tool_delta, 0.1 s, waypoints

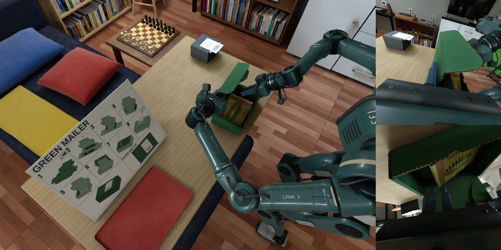R 251 786 665, -66 71 24, -48 -16 -86, 15. L 142 730 620, 54 26 80, 83 -1 -56, 10. Base. Camera 1704, 0 85 53, 100 0 0

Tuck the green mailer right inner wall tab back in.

R504514507493501507485 L499500499498500501490 B500500500
